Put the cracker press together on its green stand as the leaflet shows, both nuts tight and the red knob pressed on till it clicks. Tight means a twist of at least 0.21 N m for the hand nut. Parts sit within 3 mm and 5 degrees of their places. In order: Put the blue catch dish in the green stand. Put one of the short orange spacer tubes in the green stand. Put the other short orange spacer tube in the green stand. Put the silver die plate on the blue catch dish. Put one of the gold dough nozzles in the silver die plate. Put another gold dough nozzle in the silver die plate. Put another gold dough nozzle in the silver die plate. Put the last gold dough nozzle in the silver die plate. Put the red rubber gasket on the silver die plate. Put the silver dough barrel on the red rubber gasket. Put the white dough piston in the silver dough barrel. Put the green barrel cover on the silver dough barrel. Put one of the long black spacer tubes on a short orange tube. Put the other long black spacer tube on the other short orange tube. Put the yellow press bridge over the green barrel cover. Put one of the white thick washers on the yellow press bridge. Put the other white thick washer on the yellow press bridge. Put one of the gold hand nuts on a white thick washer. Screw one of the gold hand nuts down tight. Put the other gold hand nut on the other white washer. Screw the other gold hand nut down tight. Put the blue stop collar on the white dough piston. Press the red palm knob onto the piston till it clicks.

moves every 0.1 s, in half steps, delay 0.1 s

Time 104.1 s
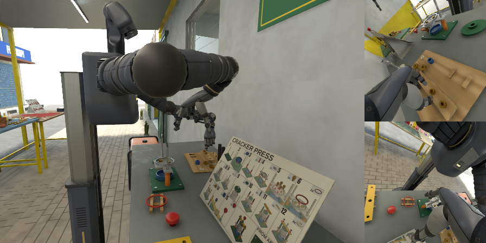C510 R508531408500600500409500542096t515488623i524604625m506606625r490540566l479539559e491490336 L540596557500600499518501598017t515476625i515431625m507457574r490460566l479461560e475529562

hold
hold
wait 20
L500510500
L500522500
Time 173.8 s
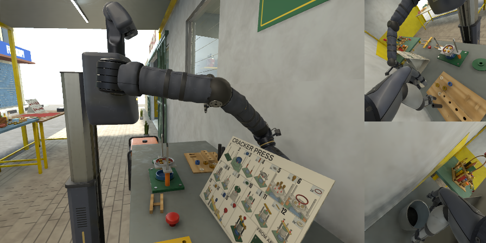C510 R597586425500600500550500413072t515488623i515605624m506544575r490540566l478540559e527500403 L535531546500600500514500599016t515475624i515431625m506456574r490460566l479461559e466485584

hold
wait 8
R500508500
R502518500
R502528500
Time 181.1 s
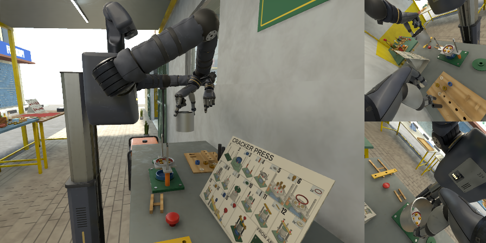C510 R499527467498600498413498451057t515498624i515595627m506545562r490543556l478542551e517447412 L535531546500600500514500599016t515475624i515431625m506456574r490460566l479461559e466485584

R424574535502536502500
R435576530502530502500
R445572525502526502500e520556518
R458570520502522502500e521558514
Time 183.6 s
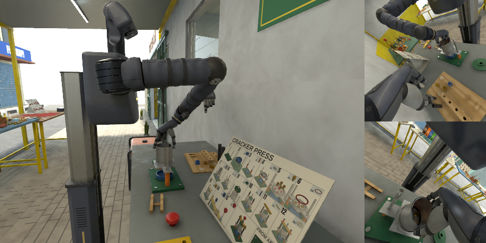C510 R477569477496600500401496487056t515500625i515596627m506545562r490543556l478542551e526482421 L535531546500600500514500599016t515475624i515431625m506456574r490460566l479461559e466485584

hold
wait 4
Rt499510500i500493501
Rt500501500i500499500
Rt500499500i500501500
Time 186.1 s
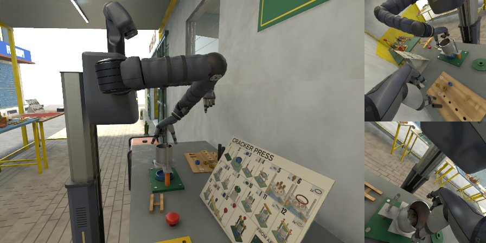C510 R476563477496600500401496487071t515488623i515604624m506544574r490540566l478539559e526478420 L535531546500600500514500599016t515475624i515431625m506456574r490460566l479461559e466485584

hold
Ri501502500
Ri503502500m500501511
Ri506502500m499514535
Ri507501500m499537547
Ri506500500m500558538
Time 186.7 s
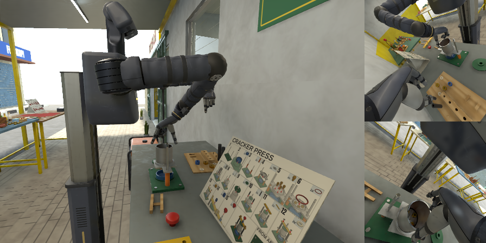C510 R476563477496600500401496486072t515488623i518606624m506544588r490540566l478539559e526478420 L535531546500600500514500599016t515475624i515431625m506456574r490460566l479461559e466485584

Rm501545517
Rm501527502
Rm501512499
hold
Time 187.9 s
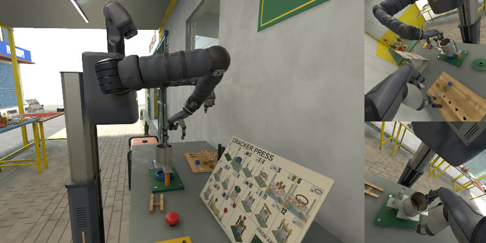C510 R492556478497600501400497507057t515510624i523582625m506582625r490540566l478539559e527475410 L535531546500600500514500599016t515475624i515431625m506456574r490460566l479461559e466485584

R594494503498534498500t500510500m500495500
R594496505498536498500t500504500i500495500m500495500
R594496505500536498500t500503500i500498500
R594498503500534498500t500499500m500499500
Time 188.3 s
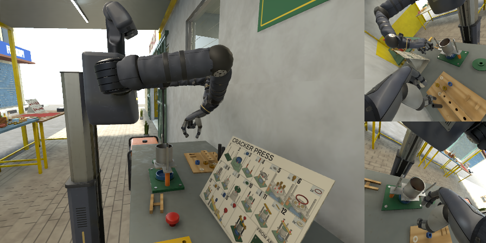C510 R514554479497600501406497533035t515522624i523570625m506572625r490540566l478539559e527476404 L535531546500600500514500599016t515475624i515431625m506456574r490460566l479461559e466485584

R594502503498534498500t500505499i500496499m500498499r500500499
R596504504498534498500t500502500i500499500m500499500r499500500
R596506506500534498500t500505499i500498499m500498499r500500499
R594506505500534498500t501509498i500496499m500495499r500500497l501500498
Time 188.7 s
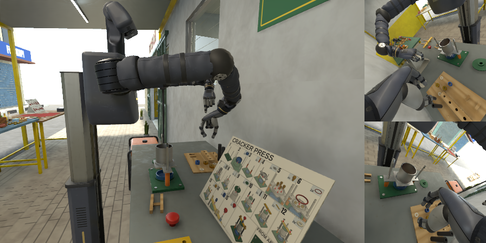C510 R535554480498600501418498557029t515524624i523568625m506569625r490540566l478539559e527479403 L535531546500600500514500599016t515475624i515431625m506456574r490460566l479461559e466485584

R594510505498534498500t500499500i500501500m500500501r501500500l501500501
R594514505498534498500t500497501r500500501
R588520505500532498500m500503501
R578524504500530498500
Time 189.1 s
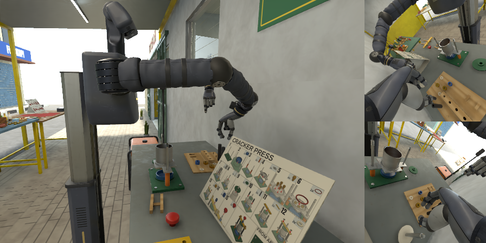C510 R556557482499600500435499576027t515526624i523568625m506568625r490540565l479539559e528485408 L535531546500600500514500599016t515475624i515431625m506456574r490460566l479461559e466485584

R560528504498522498500
R538528504498514498500
R518520502
R506508501500502498500
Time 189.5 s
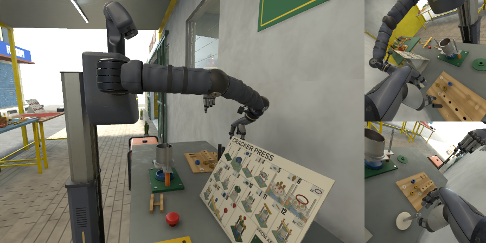C510 R570562482499600500450500586030t515524624i523569625m506569625r490540566l479539560e527493417 L535531546500600500514500599016t515475624i515431625m506456574r490460566l479461559e466485584

hold
hold
hold
hold
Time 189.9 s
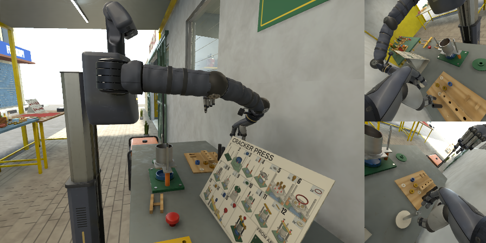C510 R571563483500600500450500587030t515524624i523569625m506569625r490540566l479539560e527494417 L535530546500600500514500599016t515475624i515431625m506456574r490460566l479461559e466485584

hold
hold
R500514498
R502528498
R500536500
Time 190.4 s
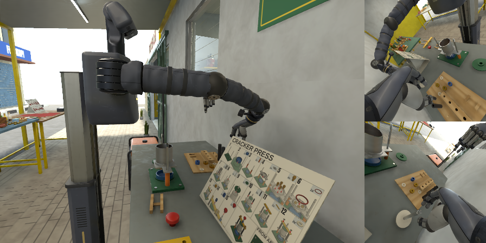C510 R571566482500600500450500587030t515524624i523569625m506569625r490540566l479539560e527494418 L535531546500600500514500599016t515475624i515431625m506456574r490460566l479461559e466485584

R500538502
R500536502
R500530500
R500516498
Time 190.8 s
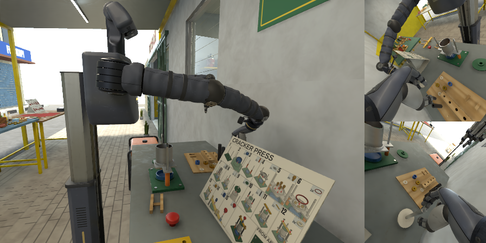C510 R571573483500600500450500587030t515524624i523569625m506569625r490540566l479539560e525500421 L535531546500600500514500599016t515475624i515431625m506456574r490460566l479461559e466485584

hold
hold
Rt500505500i500497500m500496500
Rt500506500m500495500
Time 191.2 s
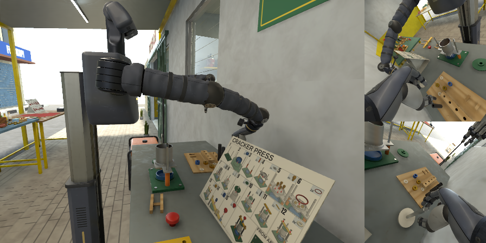C510 R571575482500600500450500587030t515524624i523569625m506569625r490540566l479539560e525502422 L535531546500600500514500599016t515475624i515431625m506456574r490460566l479461559e466485584

Rt500506500i500496500m500495500
Rt500505500i500496500m500495500
Rt500504500m500495500
Rt500504500i500496500m500495500
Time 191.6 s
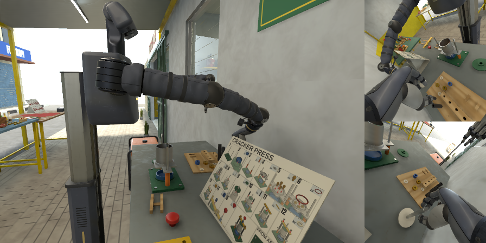C510 R571575482500600500450500587019t515531624i523565625m506564625r490540566l479539560e525502422 L535531546500600500514500599016t515475624i515431625m506456574r490460566l479461559e466485584

Rt500504500i500496500m500497500
Rt500504500m500500499
Rt499505500i500496501
Rt499505500i500496500m500501500
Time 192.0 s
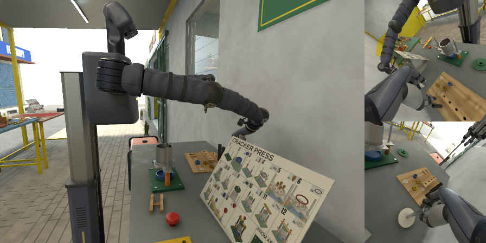C510 R571575482500600500450500587010t516536625i524560625m506561625r490540566l479539560e525502422 L535531546500600500514500599016t515475624i515431625m506456574r490460566l479461559e466485584

Rt500505500i500501500
Rt501505498i499496498m500497499r500500499l500500499
R500500500t502511495i499493497m500493497r500500497l500500497
Rt502513494i499491497m500492496
Rt501510496i499493498m500494498r500500497
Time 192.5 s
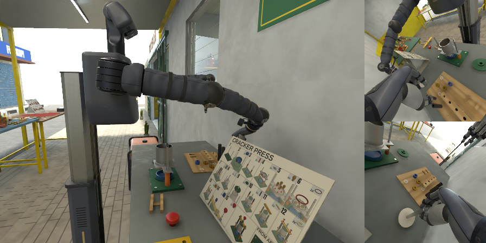C510 R571575482500600500450500587007t515539624i524560625m506561625r490540565l479540559e525502422 L535531546500600500514500599016t515475624i515431625m506456574r490460566l479461559e466485584

Rr500500497l501500498
Rl501500498
Rr500500497l501500498
Rr500500497l500500498
R500490500
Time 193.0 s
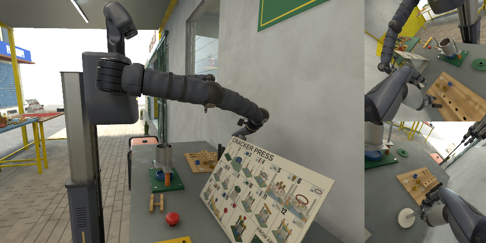C510 R571575482500600500450500587006t515539624i524559625m506560625r490540561l479540555e525502422 L535531546500600500514500599016t515475624i515431625m506456574r490460566l479461559e466485584

R498480500r500501497l500500498
R500474500
R500476500t501512496l500501498
R498482500t502513496i498493498m500494497r499501499
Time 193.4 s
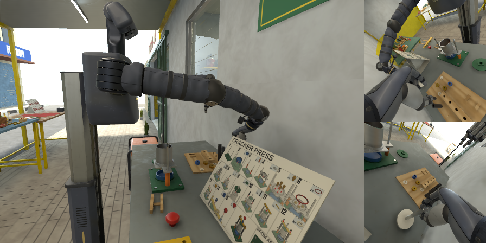C510 R571572483500600500450500587006t515538624i524558625m506560625r490541558l479540553e526500420 L535531546500600500514500599016t515475624i515431625m506456574r490460566l479461559e466485584

Rt502515494i498492497m499493496
Rt502516494m499492496r499501499l500501499
Rr500501499
R498496500m500493497r500502499l500501499
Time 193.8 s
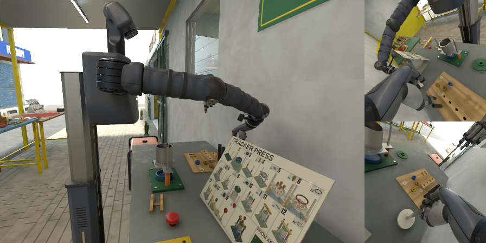C510 R571570483500600500450500587005t515539624i524558625m506560625r490542557l478541552e526498419 L535531546500600500514500599016t515475624i515431625m506456574r490460566l479461559e466485584

R492482499500496500500
R486466499500492500500
R470452497500486500500e507452473
R452442497500478500500
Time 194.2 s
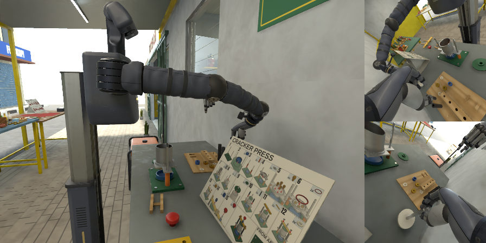C510 R569566483500600500448500585005t515539624i524558625m506560625r490543556l478542551e527495418 L535531546500600500514500599016t515475624i515431625m506456574r490460566l479461559e466485584

R436438498502470500500
R426438497502466500500
R422440496500464500500
R420444496500462502500
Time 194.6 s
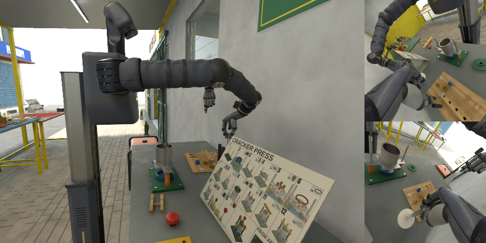C510 R557554482501600501431500572005t515539624i524558625m506560625r490543556l478542551e528483409 L535531546500600500514500599016t515475624i515431625m506456574r490460566l479461559e466485584

R420448496500462502500
R422450496500462502500
R422454498500462502500
R422456498500462502500e492462503
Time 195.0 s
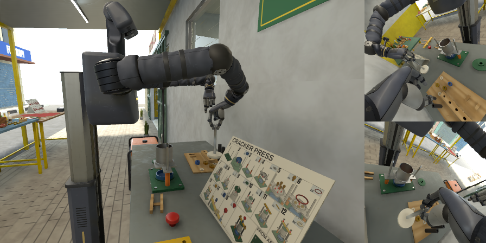C510 R541544481501600501415500553005t515539624i524558625m506560625r490543556l478542551e527473405 L535531546500600500514500599016t515475624i515431625m506456574r490460566l479461559e466485584

R420458496500462502500
R420460496500462502500
R420462496500462500500
R422464498500462500500
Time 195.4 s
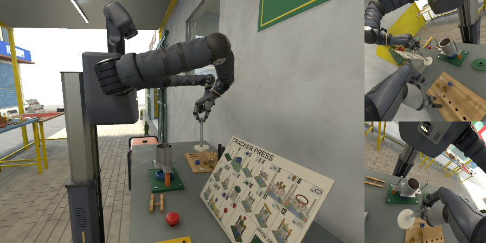C510 R522534480500600501403500523005t515539624i524558625m506560625r490543556l478542551e525466406 L535531546500600500514500599016t515475624i515431625m506456574r490460566l479461559e466485584

R422466496498462502500
R422468496498462502500
R422472498500462502500
R422476498500462502500
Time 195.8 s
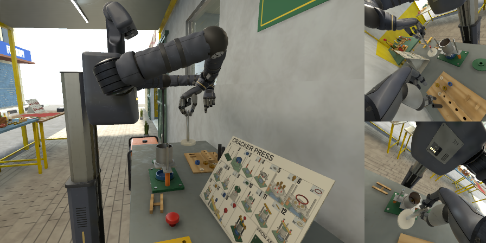C510 R504526479500600500400500493005t515539624i524558625m506560625r490543556l478542551e523460409 L535531546500600500514500599016t515475624i515431625m506456574r490460566l479461559e466485584

R420480496500462502500t501514494
R422486496500464500500
R426500497500466500500
R434512497500468502500e490494541
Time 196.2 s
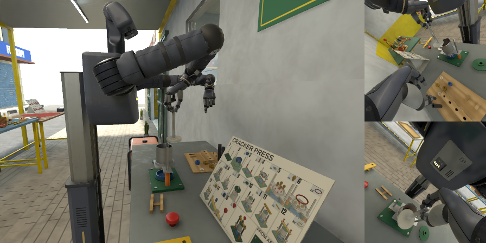C510 R487522478500600500406500465005t515539624i524558625m506560625r490543556l478542551e521457416 L535531546500600500514500599016t515475624i515431625m506456574r490460566l479461559e466485584

R456524498500478502500e495504532
R480530498
R494520499500498500500
hold
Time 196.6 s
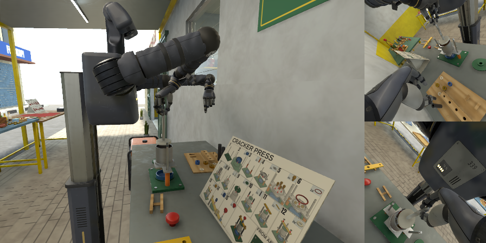C510 R477526478500600500413499450005t515539623i524558625m506560625r490543556l478542551e520458422 L535531546500600500514500599016t515475624i515431625m506456574r490460566l479461559e466485584

hold
hold
hold
hold
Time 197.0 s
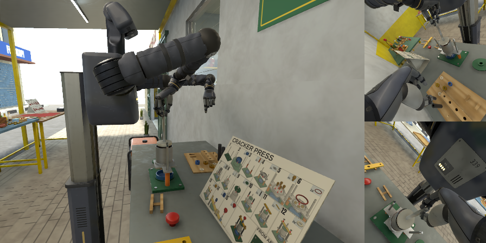C510 R477528478500600500414500450005t515539623i524558625m506560625r490543556l478542551e520458423 L535531546500600500514500599016t515475624i515431625m506456574r490460566l479461559e466485584

hold
R504500498500500502500
R506502499498500504500
R504504500498500504500
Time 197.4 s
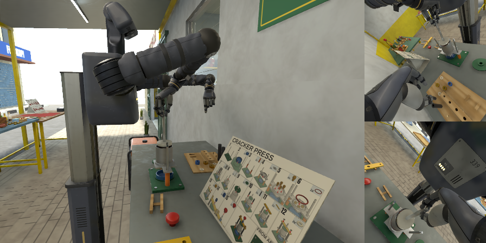C510 R477528478499600500414499450005t515539623i524558625m506560625r490543556l478542551e520458423 L535531546500600500514500599016t515475624i515431625m506456574r490460566l479461559e466485584

R502508500
R500510500500500502500t501514495m500492496
R498510500
hold
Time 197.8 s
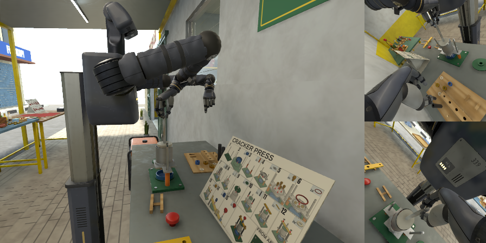C510 R478530478497600499414496450005t515539623i524558625m506560625r490543556l478542551e521460423 L535531546500600500514500599016t515475624i515431625m506456574r490460566l479461559e466485584

hold
hold
hold
hold
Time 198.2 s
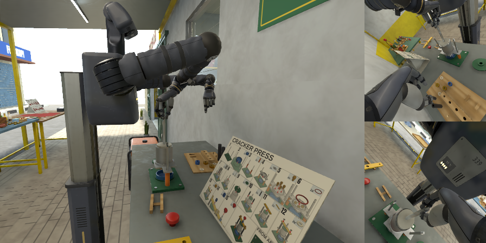C510 R478531478497600499414496450005t515539624i524558625m506560624r490543556l478542551e521461423 L535531546500600500514500599016t515475624i515431625m506456574r490460566l479461559e466485584

hold
hold
R500510498
R500522498
R500540500
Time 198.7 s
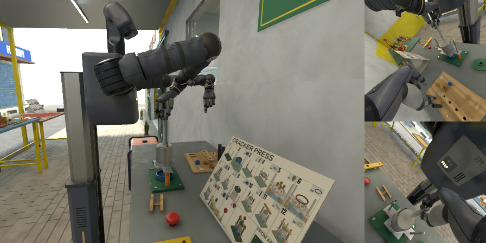C510 R478533478497600499414496450005t515539624i524558625m506560624r490543556l478542551e521461423 L535531546500600500514500599016t515475624i515431625m506456574r490460566l479461559e466485584

R500554500
R500558500
R500554500
R498540500
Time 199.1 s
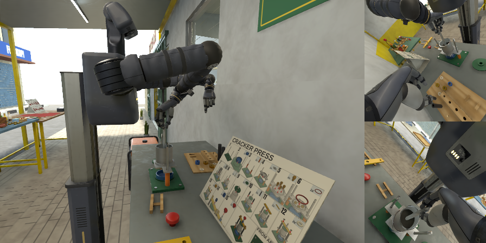C510 R478545478497600498414496450005t515539624i524558625m506560624r490543556l478542551e522468426 L535531546500600500514500599016t515475624i515431625m506456574r490460566l479461559e466485584

R498524500t500510496i499494498m500494497
R500510498t500504499i500498499m500498499
R500502500t500499500i500501500m500501500
R500502500t500498500i500503500m500502500
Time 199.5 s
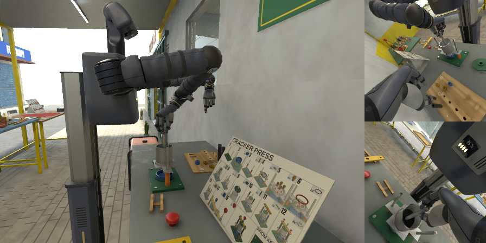C510 R478549478497600498414496450005t515539624i524558625m506560624r490543556l478542551e523471427 L535531546500600500514500599016t515475624i515431625m506456574r490460566l479461559e466485584

Rt500497500i500504500m500503500
Rt500496500i500504500m500504500
Rt500487500i500510500m500512500r500498504l501498504
Rm500510500r500499503l500499503
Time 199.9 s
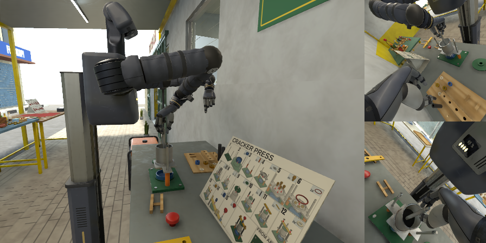C510 R478550478497600499414496450014t515535624i524562625m506564625r490543556l478542551e523471427 L535531546500600500514500599016t515475624i515431625m506456574r490460566l479461559e466485584

Rm500505500r500498507l501498506
Rm501499501r500499504l500499503
Rr500500504l500500503
Rt500499501r500500502l500500502 Lt499504501i499495501
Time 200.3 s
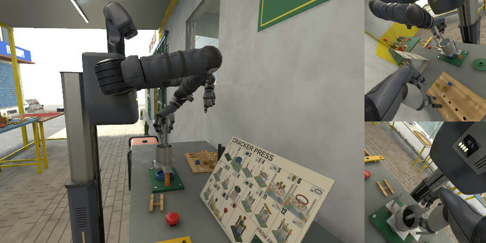C510 R478550478497600499414496450032t515524624i524570625m506571625r490541562l478539556e523471427 L535531546500600500514500599016t515475624i515431625m506456574r490460566l479461559e466485584

Rr500500502l501499502 Lt500515502i499483502
Rr500500502l501499502 Lt500525501i500474501
Rr500500502 Lt501529499i500471498
Rr500499501 Lt501521498i501479496
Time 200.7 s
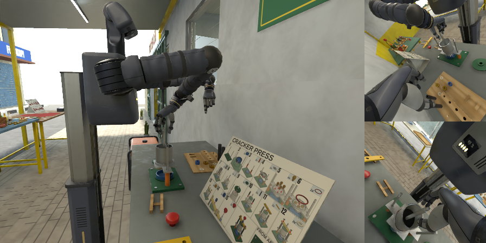C510 R478550478497600499414496450032t515523625i524570625m507570626r490541565l479539559e523471427 L535531546500600500514500599044t515493626i515410627m506456574r490460566l479461559e466485584

Rr500499501 Lt500514497
Lt500507498
hold
hold
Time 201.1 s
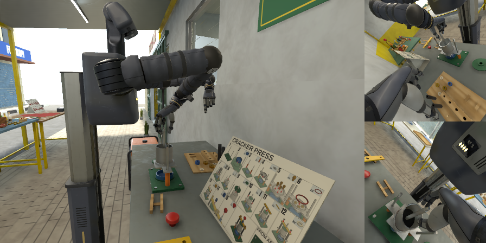C510 R478550478497600499414496450032t515523625i524570625m507570626r490540566l479539559e523471427 L535531546500600500514500599071t515512623i515395624m506456574r490460566l479461559e466485584

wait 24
R500484498 L488498497500494502500t500498501i500506502
R500466498 L473500493499490506500t500489501i500516500
R501448494500502500500 L451520491501484508500t500489501i500517497
R504438482498506500500 L433542487501478512500t500487501i500512495
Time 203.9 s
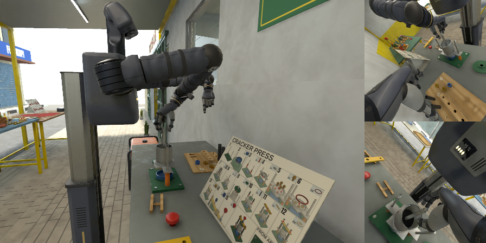C510 R478546478497600499414496450032t515523625i524570625m507570626r490540566l479539559e523469426 L532531545498600500510500599066t515510624i515401625m506456574r490460566l479461559e463485586

R516450459500516498500 L425556486499476514500i501512484
R526474436500526498500 L423564486498474516500i501511486
R534490417500532500500 L425568484498474516500t500499497i501508489
R539498409500534500500e494488377 L427570483499476514500t500495493
